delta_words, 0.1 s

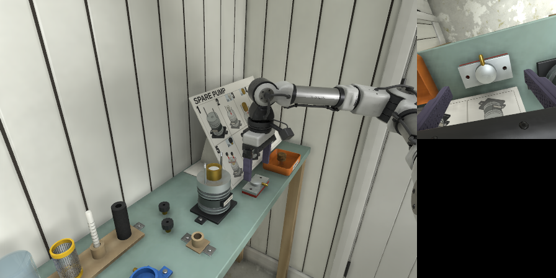R 137 374 631, 0 100 0, -59 0 -81, 110. Camera 445, -1 41 91, 100 2 0

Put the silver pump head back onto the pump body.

R down 11 ccw 2
